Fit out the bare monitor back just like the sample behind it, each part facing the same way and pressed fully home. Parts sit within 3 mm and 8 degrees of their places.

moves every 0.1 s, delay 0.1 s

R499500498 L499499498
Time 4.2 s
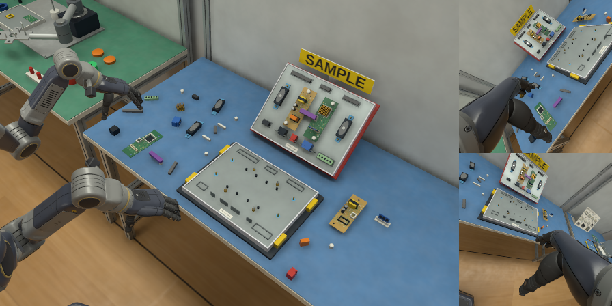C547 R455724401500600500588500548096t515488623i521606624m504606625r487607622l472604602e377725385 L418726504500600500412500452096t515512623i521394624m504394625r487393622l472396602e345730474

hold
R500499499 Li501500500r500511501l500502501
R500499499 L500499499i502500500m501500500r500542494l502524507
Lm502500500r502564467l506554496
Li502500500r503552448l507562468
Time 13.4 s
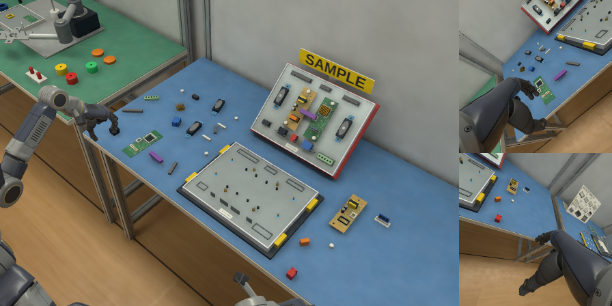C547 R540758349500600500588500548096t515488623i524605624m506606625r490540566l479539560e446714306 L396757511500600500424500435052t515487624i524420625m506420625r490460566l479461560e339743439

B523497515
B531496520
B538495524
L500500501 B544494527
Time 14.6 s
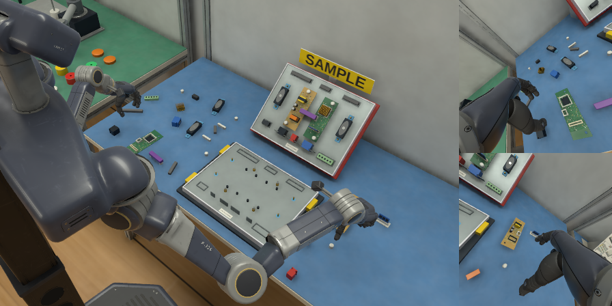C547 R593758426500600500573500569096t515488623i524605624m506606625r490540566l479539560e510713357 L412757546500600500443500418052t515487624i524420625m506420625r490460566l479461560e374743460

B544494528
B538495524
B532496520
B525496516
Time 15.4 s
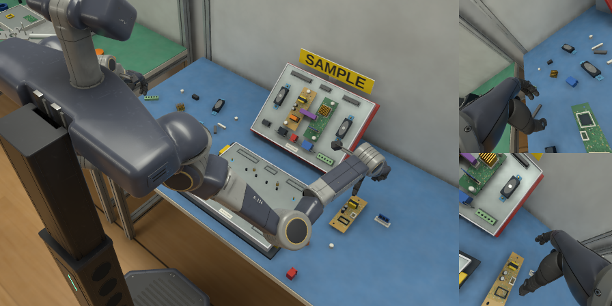C547 R609758462500600500565500576096t515488623i524605624m506606625r490540566l479539560e536714387 L416757561500600500453500412052t515487624i524420625m506420625r490460566l479461560e389743473

hold
hold
hold
hold
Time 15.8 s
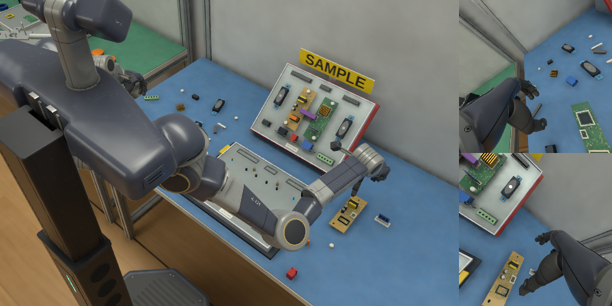C547 R608758461500600500565500576096t515488623i524605624m506606625r490540566l479539560e536714387 L416757561500600500453500412052t515487624i524420625m506420625r490460566l479461560e389743473

hold
hold
hold
Rt500501500i500499500m500499500
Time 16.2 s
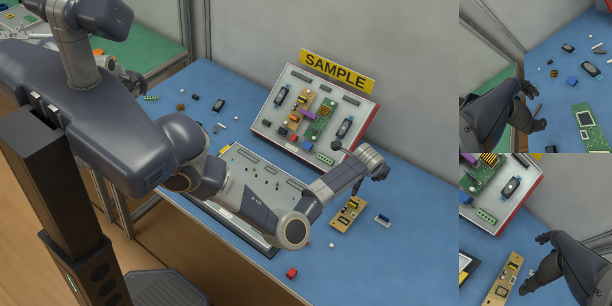C547 R608758461500600500565500576096t515488623i524605624m506606625r490540566l479539560e536714387 L416757561500600500453500412052t515487624i524420625m506420625r490460566l479461560e389743473

R499503502t500509501i500488501m500491500
R498508503t500512501i500485501m500488500
R497517503t500514501i500487500m500488500
R497526503t500512500i500488500m500488500
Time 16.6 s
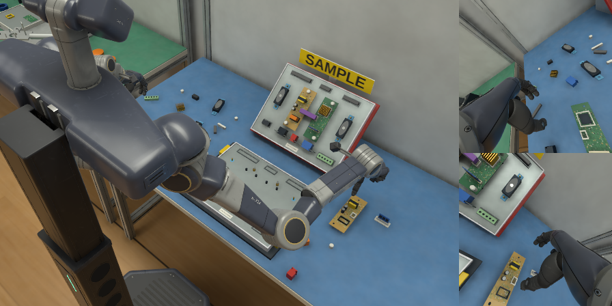C547 R608761462500600500565500576082t515498624i524592625m506597625r490540566l479539560e536714388 L416757561500600500453500412052t515487624i524420625m506420625r490460566l479461560e389743473

R498531502t500512500i500488500m500488500
R499530501500499499500t500513500i500487500m500488500
R498526500t500513500i500488500m500488500
R498520500500500500500t500511500i500495500m500488500
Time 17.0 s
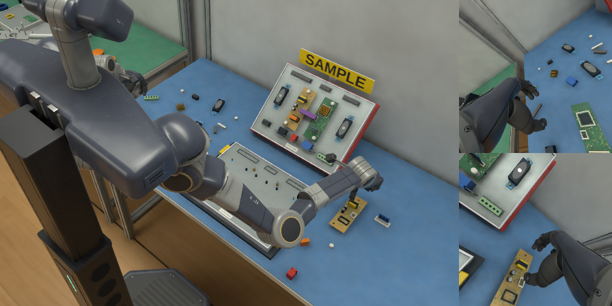C547 R608774463500600500564500577052t515513624i524578625m506582625r490540566l479539560e534717391 L416757561500600500453500412052t515487624i524420625m506420625r490460566l479461560e389743473

R499513500t500508500i500495500m500495500
R499507499t500502500m500495500
R499503499t500498500i500499500m500499500
Rt501510498i499494499m500493498r500500498l500500499
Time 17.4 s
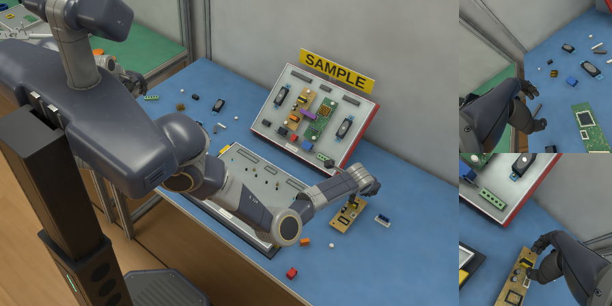C547 R608780463500600500564500577036t515521624i524572625m506573625r490540566l479539560e533719393 L416757561500600500453500412052t515487624i524420625m506420625r490460566l479461560e389743473

Rt500502500i500499500m500499500r500500499l501500500
Rt501511498i500494499m500495499r500500499l500500499
Rt499496501i501503501m500502501r500500501l500500501
hold
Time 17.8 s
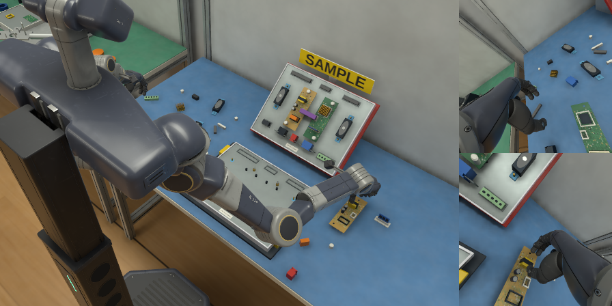C547 R608780463500600500564500577026t516527623i523568625m506569625r490540565l479539559e533719393 L416757561500600500453500412052t515487624i524420625m506420625r490460566l479461560e389743473

R498498499
Ri500501500
hold
hold
R499502500
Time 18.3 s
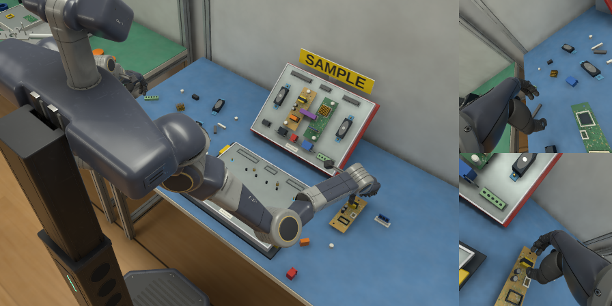C547 R607779463500600500564500577034t515522625i524571626m506571625r490540566l478539560e533719393 L416757561500600500453500412052t515487624i524420625m506420625r490460566l479461560e389743473

R499507499
R499512499
R499514500
R500513500
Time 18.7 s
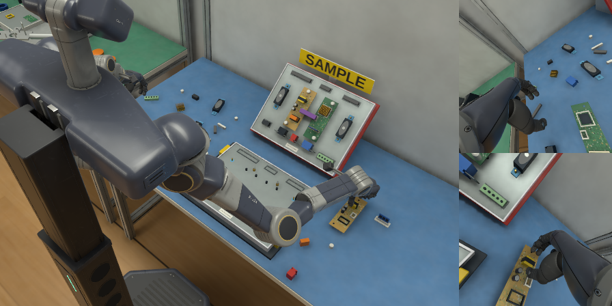C547 R607783463500600500564500577034t515522625i524571626m506571625r490540566l478539560e532719394 L416757561500600500453500412052t515487624i524420625m506420625r490460566l479461560e389743473

R499509499
R499504499
hold
hold
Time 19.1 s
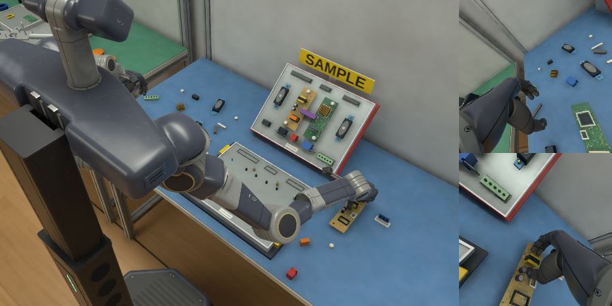C547 R608787463500600500564500577034t515522625i524571626m506571625r490540566l478539560e532720396 L416757561500600500453500412052t515487624i524420625m506420625r490460566l479461560e389743473

Rt500506500i500495500m500496500
Ri500494500m500495500
Rt500506500i500494500m500495500
Rt500505500i500494500m500495500
Rt500505500i500494500m500495500
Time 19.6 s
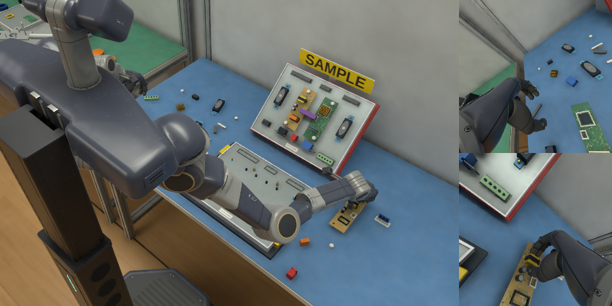C547 R608787463500600500564500577024t515528625i524566626m506567625r490540566l478539560e532720396 L416757561500600500453500412052t515487624i524420625m506420625r490460566l479461560e389743473

Rt500500499i500494500m500495500
Ri500499500m500495500
Rt501510497i499495498m500497498r500500499l501500499
Rt502520495i498493497m500495497r500500497l501500497
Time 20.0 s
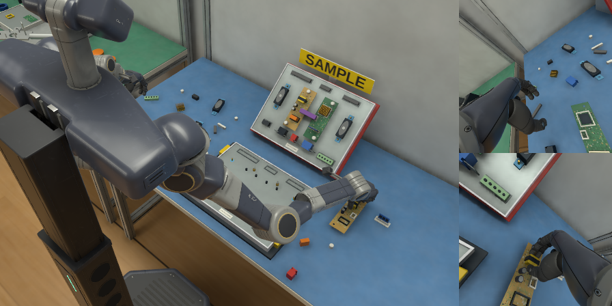C547 R608787463500600500564500577020t514527625i524562626m506562626r490540566l478539560e532720396 L416757561500600500453500412052t515487624i524420625m506420625r490460566l479461560e389743473

Rt503526492i498489496m500493496
Rm500491496r500500497
Rt503522493i498488496r500500497l501500498
Rl501500498
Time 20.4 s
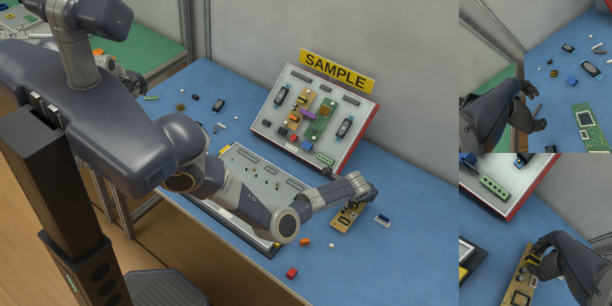C547 R608787463500600500564500577017t515531624i524562626m506563625r490540563l479539557e532720396 L416757561500600500453500412052t515487624i524420625m506420625r490460566l479461560e389743473

Rr500500497l501500498
Rr500500497l500500498
R499498500
R499492500r500501497l500500498e503497496
R499483500e503496493
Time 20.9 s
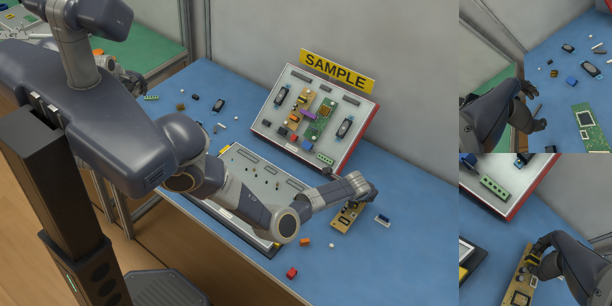C547 R608787463500600500564500577017t515531624i524562626m507563625r490540559l479540554e532720396 L416757561500600500453500412052t515487624i524420625m506420625r490460566l479461560e389743473

R499470499e503495491
R498457499r500501499l500501499e505493489
R496449500e507490488
R495447501
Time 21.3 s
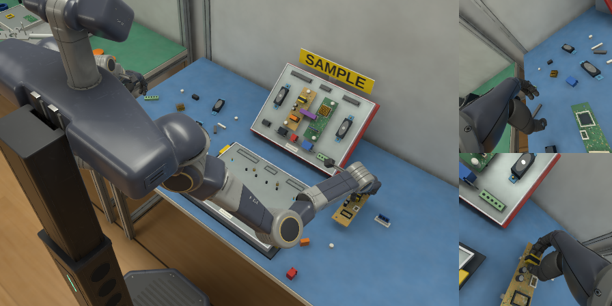C547 R607775463500600500564500577017t515531624i524562626m507563625r490541557l479540552e533718391 L416757561500600500453500412052t515487624i524420625m506420625r490460566l479461560e389743473

R493445502r499501499l500501499
R489445503
R485447505e509486494
R480450506e509485495
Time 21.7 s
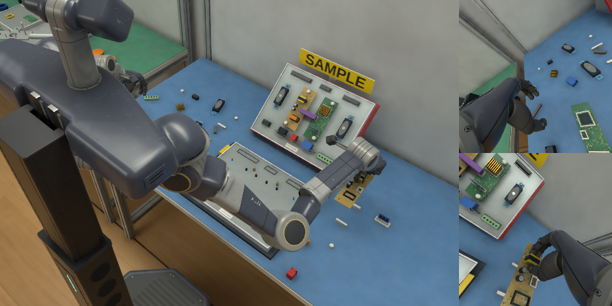C547 R604751464500600500564500577017t515531624i524562626m507563625r490542556l478541551e536714387 L416757561500600500453500412052t515487624i524420625m506420625r490460566l479461560e389743473

R470459509
R461470513
R454484516
R449495518e494510503
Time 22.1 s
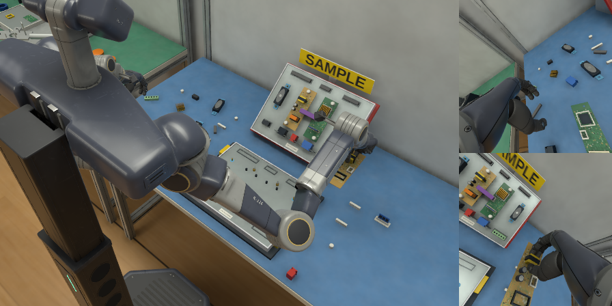C547 R592734468500600500564499577017t515531624i524562626m507563625r490542556l478541551e538710385 L416757561500600500453500412052t515487624i524420625m506420625r490460566l479461560e389743473

R447500518500501500500e494511504
R448500517e494510507
R448499517e495509511
R447499517e496507515
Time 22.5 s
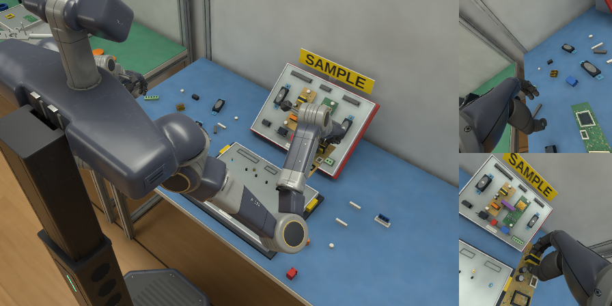C547 R569733475501600501565499576017t515531624i524562626m507563625r490542556l478541551e535715386 L416757561500600500453500412052t515487624i524420625m506420625r490460566l479461560e389743473

R447500518e497506518
R448500518e498505521
R448501517500501501500e499504523
R450504516
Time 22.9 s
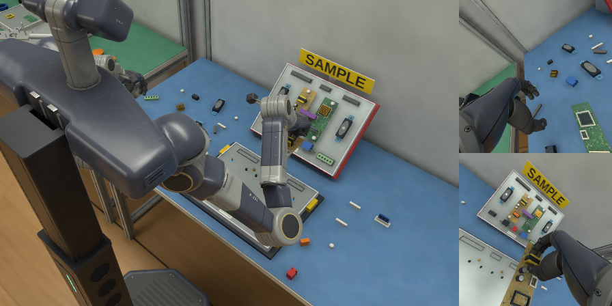C547 R546733483501600501565499576017t515531624i524562626m507563625r490542556l478541551e533719393 L416757561500600500453500412052t515487624i524420625m506420625r490460566l479461560e389743473

R455516514
R462531512
R471542509e481517501
R479547506e480516494
